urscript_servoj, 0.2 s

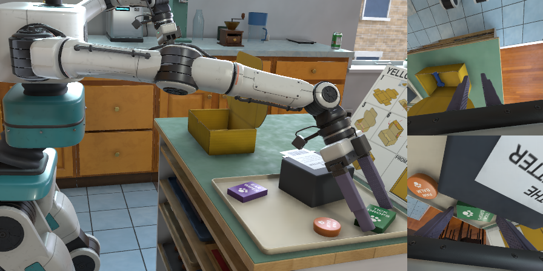R joints 92 28 -117 29 -98 58 -120, 723 -518 22, 37 -46 -81, 77 64 0, 109. L joints 125 58 -107 122 -74 73 -114, 423 176 155, 25 -23 -94, -1 97 -24, 30. Torso joints 337. Base. Camera 187 -1207 433, 22 92 -32, 97 -22 6
servoj([1.5992, 0.4929, -2.0374, 0.5041, -1.7075, 1.0083, -2.0861]) # right
rq_move(39) # right
servoj([2.1859, 1.0048, -1.8663, 2.1347, -1.2978, 1.2688, -1.9956]) # left
rq_move(196) # left
set_torso([0.337])
set_base([0.000, 0.000, 0.0000])

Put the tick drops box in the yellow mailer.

rq_move(49) # right
set_base([0.000, 0.000, -0.0004])
